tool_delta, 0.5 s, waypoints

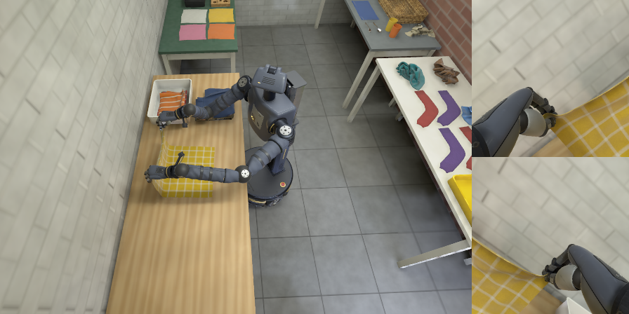R -456 1196 960, -50 87 -5, -86 -50 -8, 0, tips 14 45 124, 24 51 126, 4 53 127, -13 47 122, -28 49 109. L -457 1202 635, -50 86 5, 86 50 -9, 0, tips 13 -45 123, 22 -53 125, 4 -55 125, -13 -48 122, -28 -50 109. Base. Camera 1423, -1 85 53, 100 1 0

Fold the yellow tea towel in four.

R508438480500499501500t503520492i496487494m500491495r500501500l500501500 L504560480500501502500t505479490i498515494m500507497r500500500 B500500500
